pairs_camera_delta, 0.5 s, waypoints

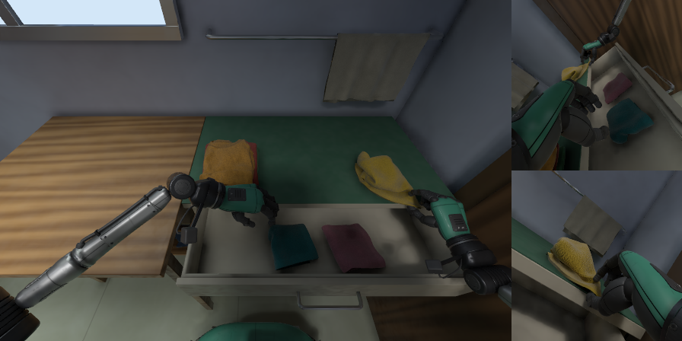R 453 88 593, -6 -18 98, -4 -98 -18, 12, tips 15 28 123, 16 66 124, 6 43 73, -10 40 65, -21 39 59. L 13 131 522, 34 61 72, -94 28 21, 34, tips 15 -22 125, 21 -71 126, 4 -71 125, -13 -72 122, -28 -74 109. Base. Head 0 41. Camera 1297, 0 -67 -75

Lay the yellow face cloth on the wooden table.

R: position x=+0 y=+3 z=-1 rotation rx=-0.8 ry=+0.0 rz=+0.0 grip=-2 thumb thumb_x=-1 thumb_y=+2 thumb_z=+1 index index_x=-1 index_y=-2 index_z=+1 middle middle_x=-1 middle_y=+0 middle_z=+2 ring ring_x=-1 ring_y=+0 ring_z=+2 little little_x=+0 little_y=-1 little_z=+2 | L: position x=+0 y=+0 z=+0 thumb thumb_x=+0 thumb_y=+0 thumb_z=+0 index index_x=+0 index_y=+0 index_z=+0 middle middle_x=+0 middle_y=+0 middle_z=+0 ring ring_x=+0 ring_y=+1 ring_z=+0 little little_x=+0 little_y=+0 little_z=+0 | base forward=+0 left=+0 turn_left=+0.0 | head pan=-0.1 tilt=+0.0
